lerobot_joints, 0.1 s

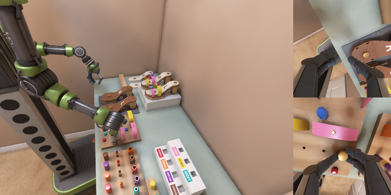R joints 42 -15 87 27 -102 42, 266 -323 841, 1 0 -100, 7 -100 0, 15, tips 0 -17 145, 12 16 146, -12 16 146. L joints -12 -34 116 25 -49 139, 288 142 937, 0 0 -100, 75 -66 0, 27, tips 0 23 145, 12 -22 146, -12 -22 146. Torso joints 835. Base. Camera 188 -795 1539, 39 66 -64, 88 -47 5
{"right_j1.pos": 42.3, "right_j2.pos": -14.7, "right_j3.pos": 86.7, "right_j4.pos": 27.1, "right_j5.pos": -101.6, "right_j6.pos": 41.9, "right_grip.pos": 12, "right_thumb_x.pos": 0.0, "right_thumb_y.pos": -16.6, "right_thumb_z.pos": 144.6, "right_index_x.pos": 11.5, "right_index_y.pos": 16.0, "right_index_z.pos": 146.4, "right_middle_x.pos": -11.5, "right_middle_y.pos": 15.9, "right_middle_z.pos": 146.3, "left_j1.pos": -11.6, "left_j2.pos": -33.6, "left_j3.pos": 115.7, "left_j4.pos": 25.4, "left_j5.pos": -48.8, "left_j6.pos": 139.0, "left_grip.pos": 22, "left_thumb_x.pos": 0.0, "left_thumb_y.pos": 22.8, "left_thumb_z.pos": 145.1, "left_index_x.pos": 11.5, "left_index_y.pos": -21.8, "left_index_z.pos": 146.5, "left_middle_x.pos": -11.5, "left_middle_y.pos": -21.7, "left_middle_z.pos": 146.5, "t1.pos": 834.5, "forward.pos": 0.0, "left.pos": 0.0, "turn_left.pos": 0.0}

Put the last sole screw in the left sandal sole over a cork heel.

{"right_j1.pos": 42.3, "right_j2.pos": -15.1, "right_j3.pos": 88.3, "right_j4.pos": 27.2, "right_j5.pos": -102.6, "right_j6.pos": 42.5, "right_grip.pos": 0, "right_thumb_x.pos": 0.0, "right_thumb_y.pos": -7.4, "right_thumb_z.pos": 141.5, "right_index_x.pos": 11.5, "right_index_y.pos": 7.3, "right_index_z.pos": 143.5, "right_middle_x.pos": -11.5, "right_middle_y.pos": 8.2, "right_middle_z.pos": 144.2, "left_j1.pos": -11.6, "left_j2.pos": -33.6, "left_j3.pos": 115.7, "left_j4.pos": 25.4, "left_j5.pos": -48.8, "left_j6.pos": 138.9, "left_grip.pos": 22, "left_thumb_x.pos": 0.0, "left_thumb_y.pos": 22.9, "left_thumb_z.pos": 145.1, "left_index_x.pos": 11.5, "left_index_y.pos": -21.9, "left_index_z.pos": 146.4, "left_middle_x.pos": -11.5, "left_middle_y.pos": -21.3, "left_middle_z.pos": 146.1, "t1.pos": 834.6, "forward.pos": 0.0, "left.pos": 0.0, "turn_left.pos": 0.0}
